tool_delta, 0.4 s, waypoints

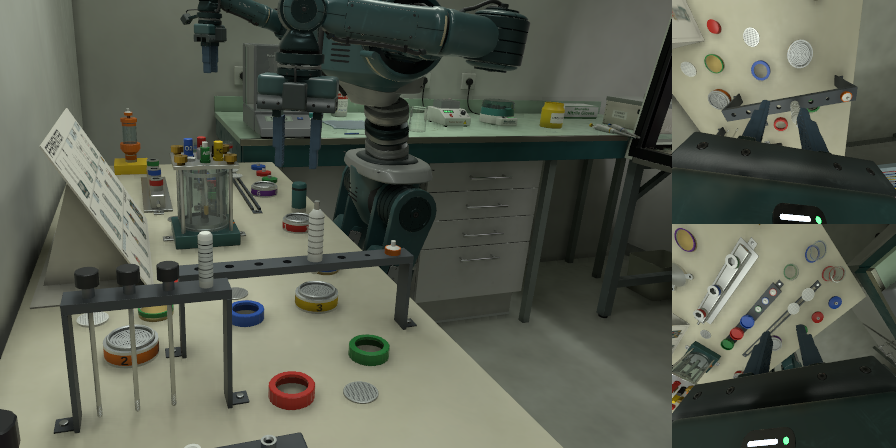R -357 120 1716, 0 100 0, 23 0 97, 34. L -49 182 838, 0 100 -1, 100 0 -9, 40. Base. Camera 449, 2 32 95, 100 -5 0

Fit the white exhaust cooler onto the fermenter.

R500500500 L455536505500500484500 B500500500
